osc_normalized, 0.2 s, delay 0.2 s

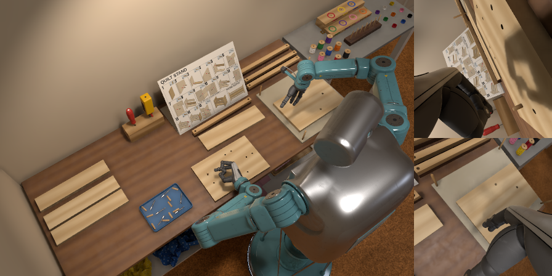R 460 -210 1011, -6 58 -81, 16 -80 -59, 96, tips 15 -12 123, 21 104 125, 4 107 125. L 414 215 905, 72 59 -37, -66 75 -8, 0, tips 22 -45 81, 17 -48 124, 7 -43 75. Base. Camera -170 630 2397, 43 -27 -86, -57 -82 -2

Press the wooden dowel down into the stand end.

[0.000, 0.000, 0.000, 0.000, 0.000, 0.000, -0.99, 0.000, 0.000, 0.000, 0.000, 0.000, 0.000, 0.000, 0.000, 0.000, 0.028, 0.034, 0.002, -0.284, 0.121, 0.048, 1.00, 0.000, 0.000, 0.000, 0.000, 0.000, 0.000, 0.000, 0.000, 0.000, 0.000, 0.000, 0.000]
